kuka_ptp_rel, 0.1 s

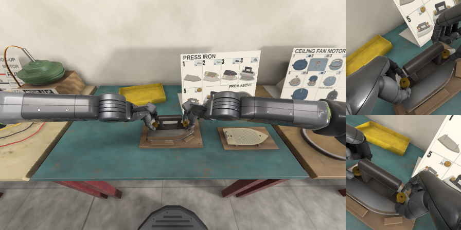R joints 103 43 -96 120 -121 59 -98, 491 -58 73, -6 28 -96, 98 18 -1, 16, tips 15 25 124, 15 69 125, 6 43 72, -10 40 64, -21 39 59. L joints 117 45 -113 122 60 -50 87, 485 79 72, -6 -27 -96, -98 18 1, 12, tips 15 -28 124, 16 -67 125, 7 -44 65, -9 -40 58, -22 -41 53. Torso joints 178. Base. Head 0 37. Camera 165 0 478, 68 0 -73, 0 -100 0

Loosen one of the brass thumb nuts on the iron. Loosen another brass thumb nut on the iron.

R: PTP_REL {A1 -0.29, A2 -3.66, A3 0.34, A4 0.46, A5 -1.84, A6 9.20, A7 11.51}
R: GRIP(14.4)
R: SET_thumb({thumb_x 0.1, thumb_y 2.1, thumb_z 0.0})
R: SET_ring({ring_x 0.0, ring_y 0.0, ring_z 1.0})
L: PTP_REL {A1 0.13, A2 0.15, A3 -0.49, A4 -2.54, A5 8.55, A6 3.31, A7 -13.35}
L: GRIP(12.0)
L: SET_thumb({thumb_x 0.9, thumb_y 0.1, thumb_z 0.7})
L: SET_index({index_x -0.6, index_y -1.5, index_z 0.9})
L: SET_middle({middle_x -0.5, middle_y 0.0, middle_z 5.1})
L: SET_ring({ring_x -0.4, ring_y 0.3, ring_z 4.7})
L: SET_little({little_x 0.1, little_y 0.9, little_z 4.3})
